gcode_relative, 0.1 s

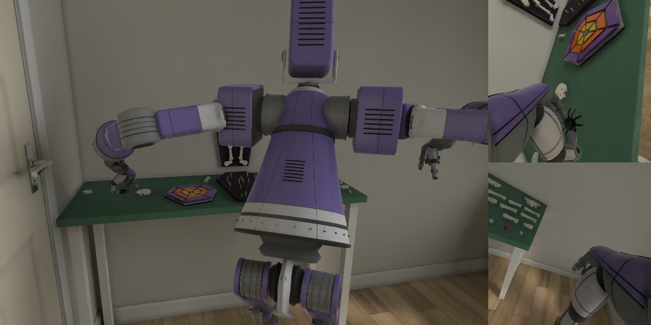R 360 -406 162, 0 0 -100, 98 17 0, 72, tips 15 -12 123, 15 106 124, 6 44 74, -10 40 66. L 79 663 59, -4 39 -92, -99 12 9, 11, tips 18 -29 106, 18 -65 108, 6 -44 65, -10 -41 58. Base. Camera -877 -96 469, 93 27 -25, 29 -96 1

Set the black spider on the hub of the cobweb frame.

T1 G91 G1 X0.0 Y0.0 Z0.0 A0.0 B0.0 C0.0 S71.7
T2 G91 G1 X14.4 Y-14.1 Z-0.2 A-0.3 B0.1 C2.4 S0.0
T2 M100 (thumb) -1.0 -1.5 -0.7
T2 M100 (index) 0.0 1.0 -1.0
